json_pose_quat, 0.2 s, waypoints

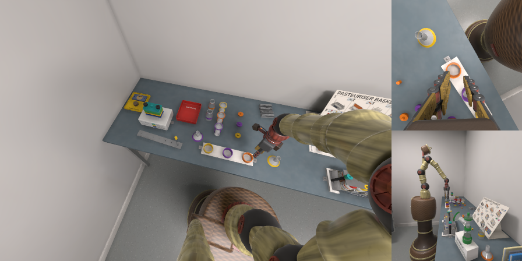R 377 -19 176, 0 -2 -100, -90 43 0, 30. Base. Camera 36 211 892, 45 14 -88, 30 -95 0
{"arm": {"position": [0.377, -0.019, 0.176], "rotation": [0.006, 0.533, -0.846, 0.006], "gripper": 0.030}, "base": [0.000, 0.000, 0.000]}

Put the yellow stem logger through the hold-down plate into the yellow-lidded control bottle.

{"arm": {"position": [0.374, 0.040, 0.176], "rotation": [0.000, 0.575, -0.818, -0.001]}}
